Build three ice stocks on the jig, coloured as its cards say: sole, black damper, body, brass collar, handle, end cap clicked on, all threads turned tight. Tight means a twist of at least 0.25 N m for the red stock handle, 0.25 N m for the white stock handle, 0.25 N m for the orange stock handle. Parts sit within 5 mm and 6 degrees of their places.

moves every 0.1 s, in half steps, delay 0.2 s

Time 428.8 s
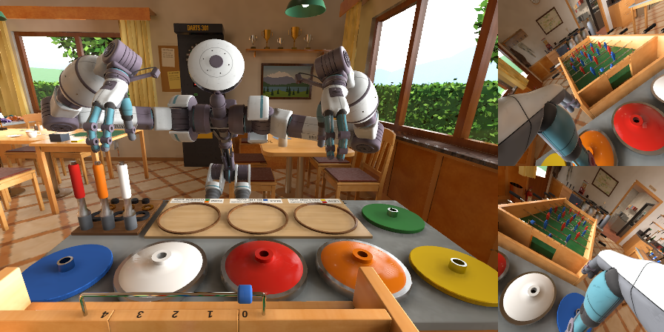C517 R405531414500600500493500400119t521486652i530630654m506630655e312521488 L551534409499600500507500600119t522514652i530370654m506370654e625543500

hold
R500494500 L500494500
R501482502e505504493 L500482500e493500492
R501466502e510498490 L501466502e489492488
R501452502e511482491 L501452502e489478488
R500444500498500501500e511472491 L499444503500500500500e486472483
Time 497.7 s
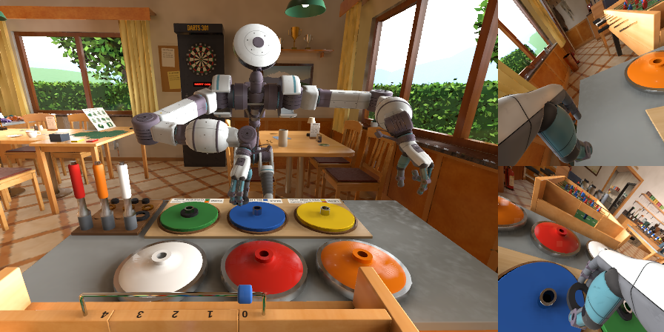C517 R491601469500600500466500406060t522517653i530596654m506598654e386538512 L652582458500600500465500594035t521480653i521404655m508446593e680508591

hold
hold
R513502499
R527502499
R545504498
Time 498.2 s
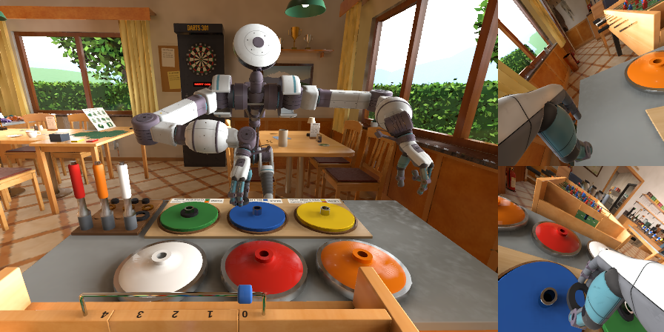C517 R491601469500600500466500406060t522517653i530596654m506598654e387538512 L652582458499600500465500594035t521480653i521404655m508446593e680508591

R555506496e553494463
R560508496e560480457
R555508496e556482461
R542512497e543490474
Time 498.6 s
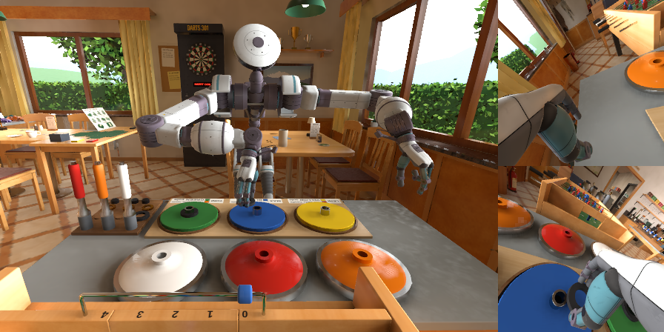C517 R500602469500600500466500406060t522517653i530596654m506598654e397538505 L652582458500600500465500594035t521480653i521404655m508446593e680508591

R527514499e529490481
R511512499e512484489
R503514501e509486492
R500510500
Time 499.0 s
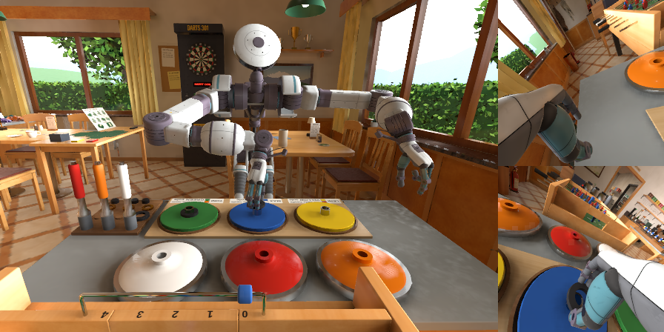C517 R508605468500600500466500406060t522517653i530596654m506598654e403535500 L652582458500600500465500594035t521480653i521404655m508446593e680508591

R500510500
R500510500
R500510500
hold
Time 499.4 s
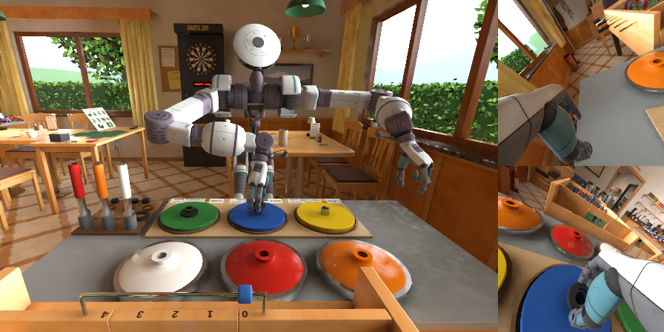C517 R508607468500600500466500406060t522517653i530596654m506598654e404535500 L652582458500600500465500594035t521480653i521404655m508446593e680508591

hold
hold
R497508499
R497518499
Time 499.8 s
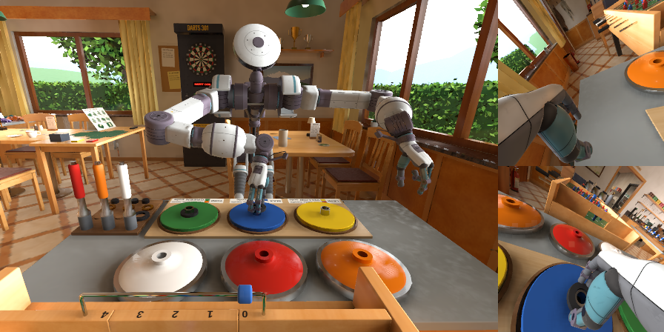C517 R508608468500600500466500406060t522517653i530596654m506598654e404535500 L652582458499600500465500594035t521480653i521404655m508446593e680508591

R500524500
R501520502t501509500i500495500m500497500
R501514502t500503500i500498500m500499500
R500510500t500499500i500501500m500501500
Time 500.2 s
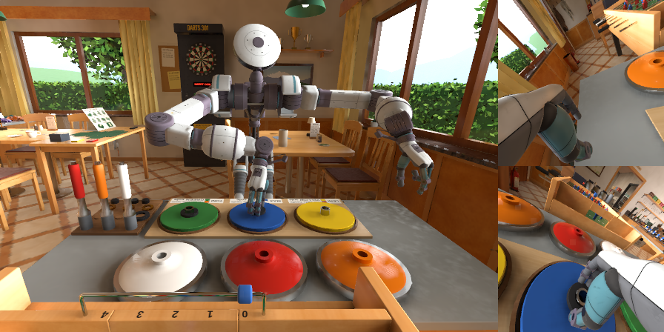C517 R508612468500600500466500406060t522517653i530596655m506598654e404537501 L652582458500600500465500594035t521480653i521404655m508446593e680508591

hold
R500500500t500499500i500501500m500501500
Ri500501500m500501500
R500498500t500497500i500503500m500503500
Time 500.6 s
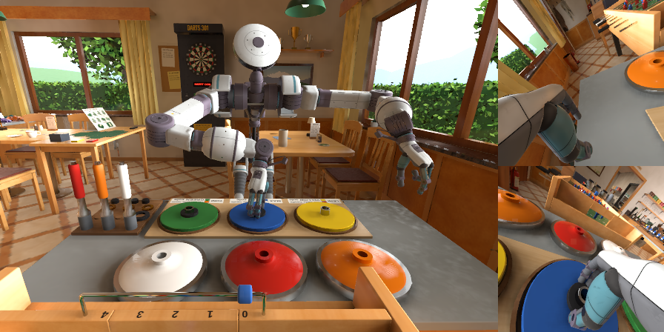C517 R508613468500600500466500406063t522515653i530598655m505600655e404538501 L652582458499600500465500594035t521480653i521404655m508446593e680508591

Rt500494500i500507500m500506500
Rt500492500i500510500m500509500
Rt500492500i500510500m500509500
Rm500505500
hold
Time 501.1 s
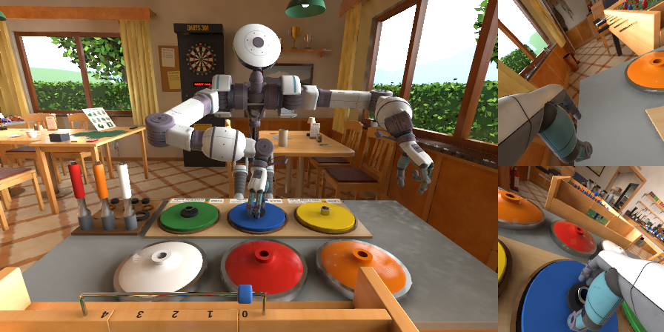C517 R508613468500600500466500406079t521509654i530607655m505608655e404537501 L652582458499600500465500594035t521480653i521404655m508446593e680508591

R500498500t500500499i500499500m500499500
R500486500t500501500
R498470501
R496452500
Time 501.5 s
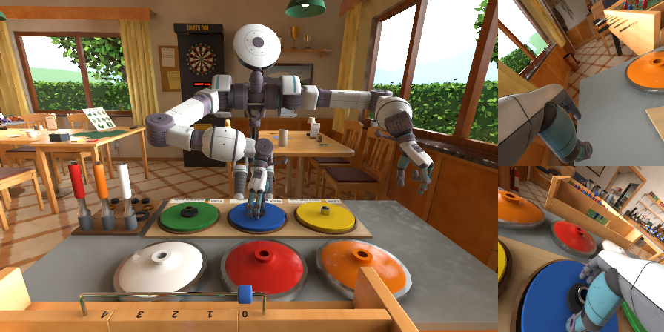C517 R508612468500600500466500406084t521506653i530610655m505610655e404537501 L652582458499600500465500594035t521480653i521404655m508446593e680508591

R490438503
R477422504501500502500
R460418511
R437424515
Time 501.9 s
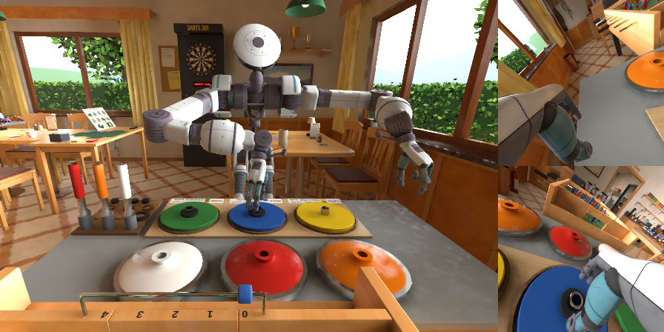C517 R506600469500600499466500406084t521506654i530610655m505610655e401531500 L652582458499600500465500594035t521480653i521404655m508446593e680508591

R418438521
R401460524
R393482526
R391502527502504499500
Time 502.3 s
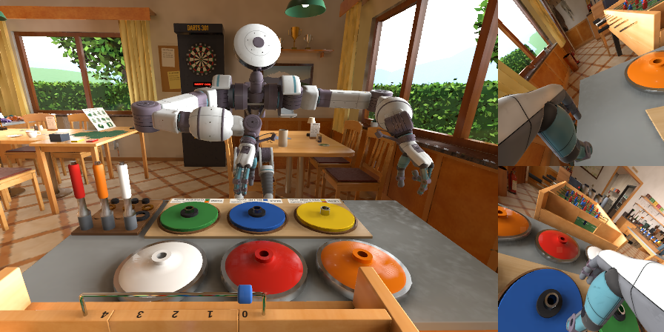C517 R490587473500600499466499406084t521506654i530610655m505610655e385522508 L652582458499600500465500594035t521480653i521404655m508446593e680508591

R393512526500510500500
R393518526501516502500
R393518526501520502500e430492579
R393518526501522502500e429486582
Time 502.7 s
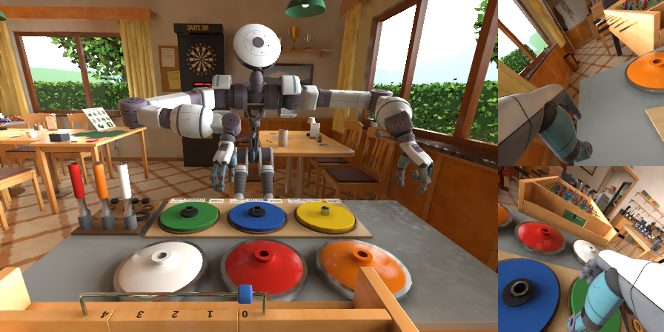C517 R468588478500600499461500408084t521506654i530610655m505610655e366521525 L652582458499600500465500594035t521480653i521404655m508446593e680508591

R393518526500522500500
R394520528500522500500
R391520527501522502500
R391518527501520502500
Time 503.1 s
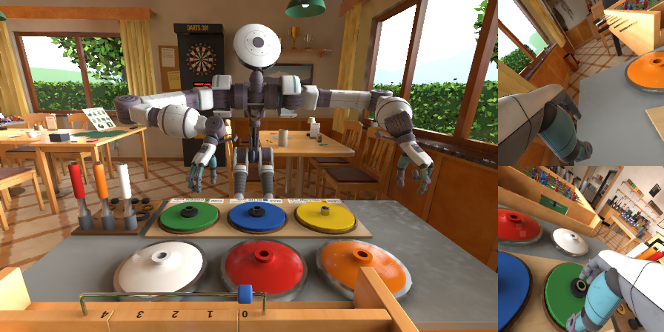C517 R446592484500600500447500415084t521506654i530610655m505610655e353519543 L652582458499600500465500594035t521480653i521404655m508446593e680508591

R393518526500520500500
R393518526500522500500
R394518523500522500500
R391518518501522502500
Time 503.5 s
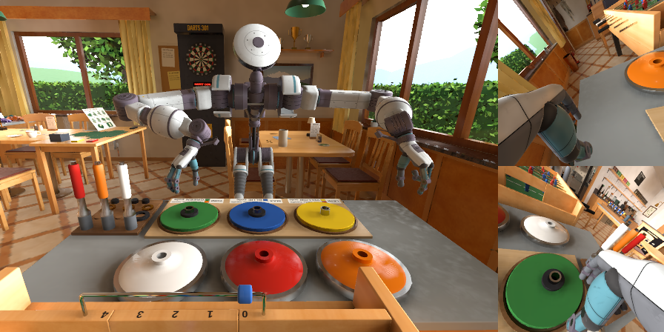C517 R424596490500600500435500424084t521506654i530610655m505610655e343516564 L652582458499600500465500594035t521480653i521404655m508446593e680508591

R390518509500522500500
R391518495500522500500
R399516477498520501500
R418514445499516503500e501494497
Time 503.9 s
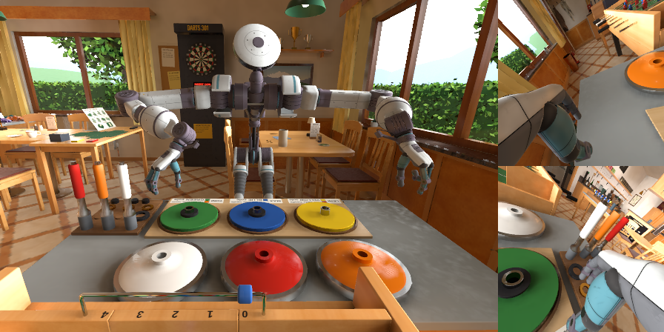C517 R402600492501600500424501435084t521506654i530610655m505610655e337513581 L652582458499600500465500594035t521480653i521404655m508446593e680508591

R441512421501512502500e507500464
R464510408e512506445
R479512415e513510446
R488514433498500501500e515512453
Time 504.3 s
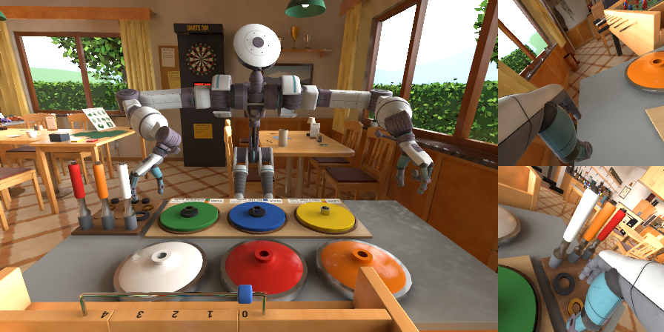C517 R388603478500600501419501442084t521506654i530610655m505610655e338512577 L652582458500600500465500594035t521480653i521404655m508446593e680508591

R491516457e511508466
R497518479
R502514492
hold
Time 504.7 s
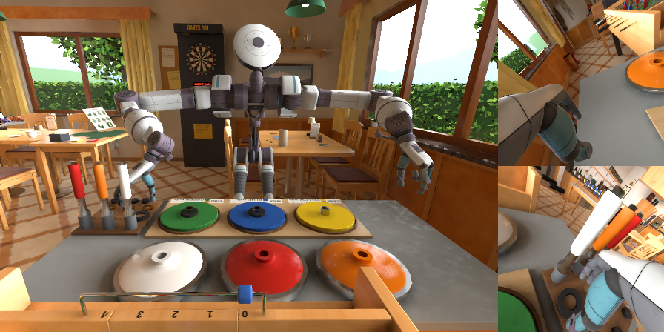C517 R386606468500600501418500442084t521506654i530610655m505610655e340514569 L652582458500600500465500594035t521480653i521404655m508446593e680508591

R500502500
hold
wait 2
R500512500
R500524500
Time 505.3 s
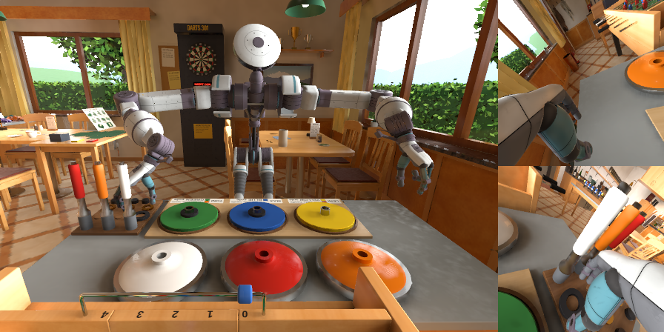C517 R387607468500600500419500442084t521506654i530610655m505610655e341515569 L652582458499600500465500594035t521480653i521404655m508446593e680508591

R500540500
R500546500i500499500m500498500
R501540502t500504500i500495500m500495500
R500528500t500507500i500492500m500492500
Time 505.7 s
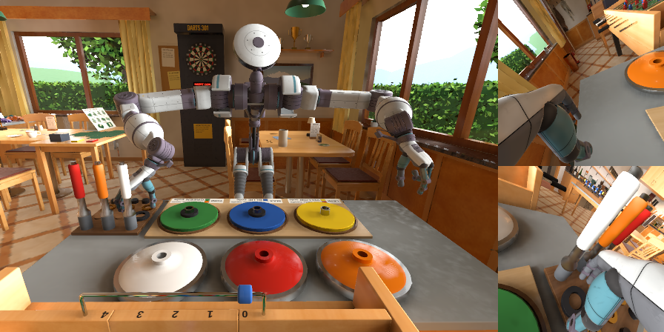C517 R386614468500600500419500442083t521506654i530610655m505610655e341517567 L652582458500600500465500594035t521480653i521404655m508446593e680508591

R500516500t500510500i500490500m500490500
R500510500t500510500i500495500m500495500
Rt500503500i500495500m500495500
Rt500499500i500498500m500499500
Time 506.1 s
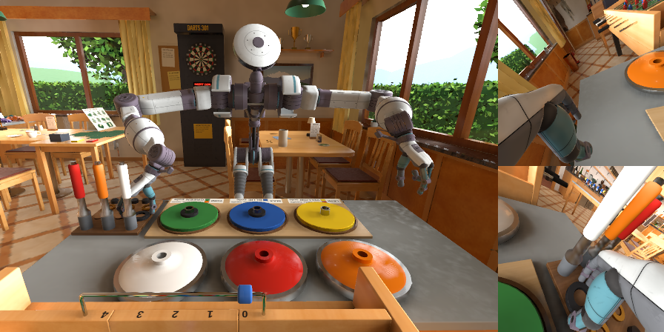C517 R386618468500600500419500442065t522515654i530600655m505601655e342518566 L652582458499600500465500594035t521480653i521404655m508446593e680508591

Rt500504499i499495499m500497499
Rt501511499i499492499m500496499
Rt501513499i500491499
Rt501514498i500489499m501494499
Ri500489499
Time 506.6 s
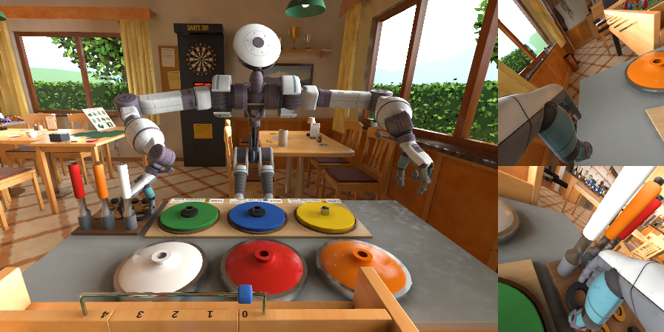C517 R386618468500600500419500442061t522517653i530599654m505599654e342518566 L652582458499600500465500594035t521480653i521404655m508446593e680508591

Ri500488499m500493499
Rt500513499
R503500501
R503494501
R502486499
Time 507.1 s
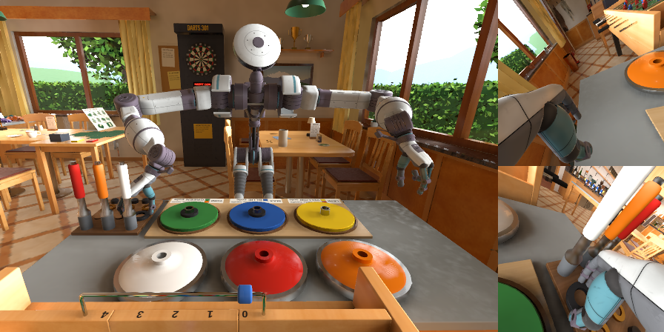C517 R386618468500600500418499442060t522517653i530597654m505597654e342518566 L652582458499600500465500594035t521480653i521404655m508446593e680508591

R500474500i499491499m501495500
R499460503
R503448510t500513499i499493499m501496499
R516442528t500512499
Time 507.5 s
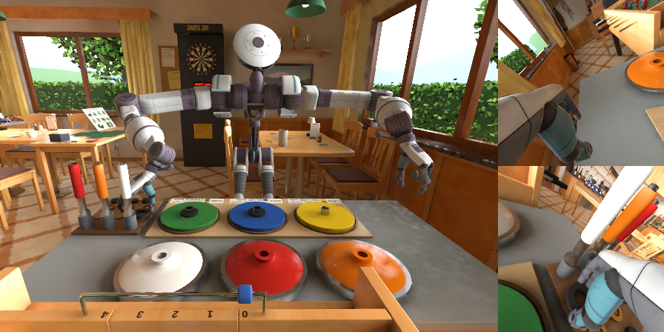C517 R387613468500600500419500442060t522516653i530596654m506597655e341517568 L652582458499600500465500594035t521480653i521404655m508446593e680508591

R532446548m500496499
R558462557
R585480553t501512499e506498478
R603490536
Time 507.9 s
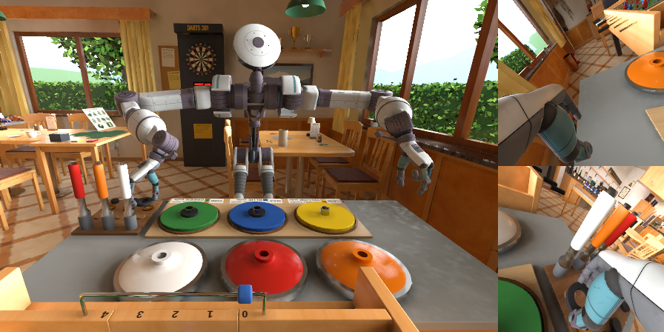C517 R393603476500600499418500442060t521516653i530597654m505597654e340514572 L652582458499600500465500594035t521480653i521404655m508446593e680508591

R613492516
R617494503
R616492498
R614490495502498499500e553522399
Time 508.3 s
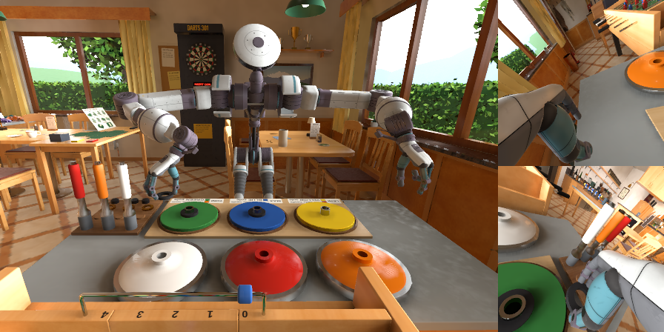C517 R415601481500600499418499442060t522516653i530597654m505597654e345517559 L652582458500600500465500594035t521480653i521404655m508446593e680508591

R616490494502494499500e559516397
R617490491500490500500
R615490492500488500500
R612490491500488500500
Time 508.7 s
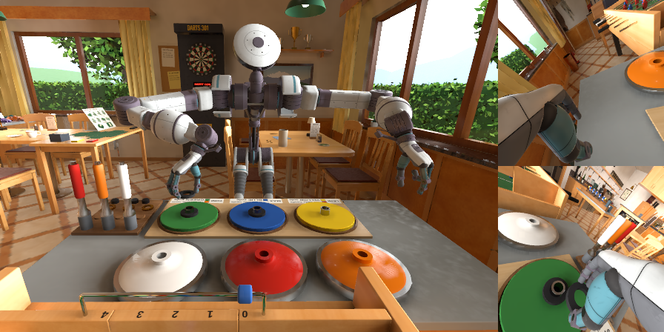C517 R438599480500600500421500439060t522516653i530597654m505597654e356522538 L652582458500600500465500594035t521480653i521404655m508446593e680508591

R612490491502486499500e578500410
R614490490502486499500e591466400
R617488491500486500500e598436396
R615490492500486500500e604434404
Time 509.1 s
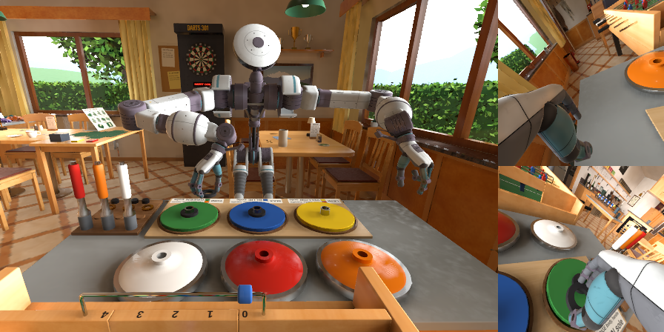C517 R461597478500600500427500432060t522516653i530597654m505597654e372522519 L652582458500600500465500594035t521480653i521404655m508446593e680508591

R612488491500486500500e606434415
R612488491502488499500e605452426
R612488491502488499500e614446433
R613490493500486500500e613462443
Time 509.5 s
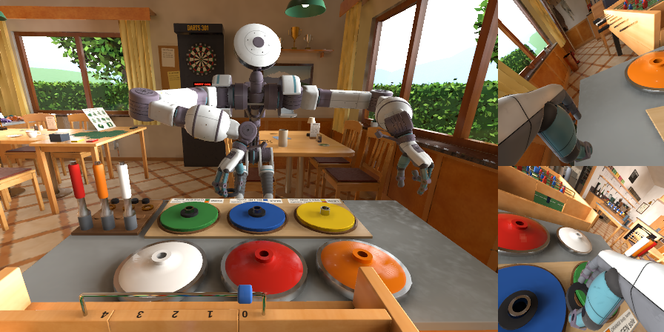C517 R485594476499600500433499426060t522516653i530597654m505597654e394509501 L652582458500600500465500594035t521480653i521404655m508446593e680508591

R614488490500486500500e607480453
R615490492501486497500
R612488491499486498500
R612488491499486498500
